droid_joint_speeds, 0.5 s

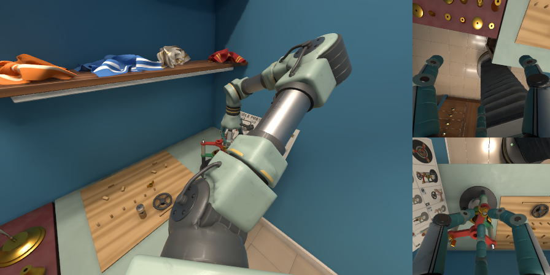R joints 46 146 -86 102 -78 74 89, -20 -661 254, 0 0 -100, 94 35 0, 28, tips 0 -22 147, 19 11 147, -19 11 147. L joints 110 9 -89 90 -108 116 -47, 451 -29 325, 0 0 -100, 0 -100 0, 142, tips 0 82 147, 71 -41 147, -71 -41 147. Torso joints 379. Base. Head -84 32. Camera 32 -92 635, 9 -84 -53, -99 -10 0

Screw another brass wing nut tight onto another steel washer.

[0.07, -0.03, 0.05, -0.01, -0.10, 0.10, -2.08, 0.80, 0.000, 0.000, 0.000, 0.000, 0.000, 0.000, 0.000, 0.000, 0.000, 0.00, 0.00, 0.00, 0.00, 0.00, 0.00, 0.00, 0.00, 0.000, 0.000, 0.000, 0.000, 0.000, 0.000, 0.000, 0.000, 0.000, -0.001, 0.000, 0.000, 0.000, 0.00, 0.00]
